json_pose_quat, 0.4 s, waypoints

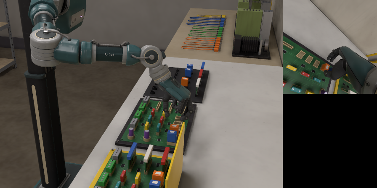R 619 -364 94, -7 -5 -100, 100 0 -7, 37, tips 15 18 124, 24 70 126, 7 70 125, -10 42 57, -22 41 52. Base. Camera 792 -1431 697, -24 87 -44, 96 26 0
{"arm": {"position": [0.619, -0.364, 0.094], "rotation": [0.008, -0.706, -0.707, 0.040], "gripper": 0.037, "thumb": [0.015, 0.018, 0.124], "index": [0.024, 0.070, 0.126], "middle": [0.007, 0.070, 0.125], "ring": [-0.010, 0.042, 0.057], "little": [-0.022, 0.041, 0.052]}, "base": [0.000, 0.000, 0.000]}

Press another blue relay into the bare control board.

{"arm": {"position": [0.610, -0.229, 0.094], "rotation": [0.006, -0.704, -0.710, 0.029], "gripper": 0.049, "thumb": [0.015, 0.014, 0.124], "index": [0.023, 0.079, 0.125], "middle": [0.007, 0.078, 0.125], "ring": [-0.010, 0.041, 0.064], "little": [-0.022, 0.040, 0.058]}}
